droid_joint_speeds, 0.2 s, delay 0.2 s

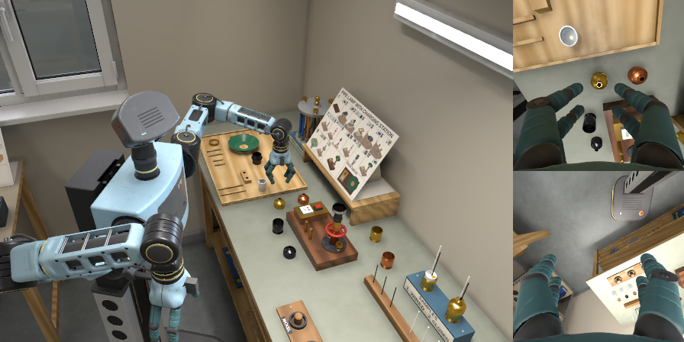R joints 37 134 -9 116 -43 102 103, 271 -389 425, 0 0 -100, 0 100 0, 112, tips 19 -66 131, 19 66 131, -19 66 131, -19 -66 131. L joints 80 100 -88 111 -91 82 29, 352 484 135, 0 -1 -100, 95 31 0, 42, tips 19 29 131, 19 -29 131, -19 -29 131, -19 29 131. Torso joints 766. Base. Camera 531 -869 1175, -16 79 -59, 98 20 0

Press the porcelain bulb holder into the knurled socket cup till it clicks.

[0.01, -0.01, -0.02, 0.02, -0.01, -0.02, 0.01, 0.00, 0.000, 0.000, 0.000, 0.000, 0.000, 0.000, 0.000, 0.000, 0.000, 0.000, 0.000, 0.000, 0.13, 0.25, -0.35, -0.14, -0.02, -0.20, -0.22, 0.63, 0.000, 0.000, 0.000, 0.000, 0.000, 0.000, 0.000, 0.000, 0.000, 0.000, 0.000, 0.000, 0.008, 0.000, 0.000, 0.00]
